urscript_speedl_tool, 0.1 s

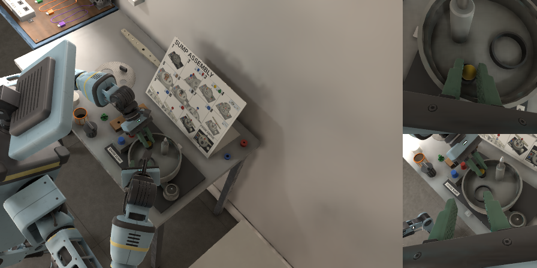R -62 1154 594, -9 64 76, 99 -1 12, 38. L -48 1357 795, 50 74 -44, -67 0 -74, 20. Base. Camera 2271, 10 84 53, 99 -12 0

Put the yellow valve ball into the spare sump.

speedl(in_tool([0.000, 0.000, 0.000, 0.00, 0.00, 0.00]), a=5) # right
rq_move(166) # right
speedl(in_tool([-0.016, 0.006, 0.014, 0.00, 0.00, 0.00]), a=5) # left
rq_move(255) # left
set_base([0.000, 0.000, 0.00])
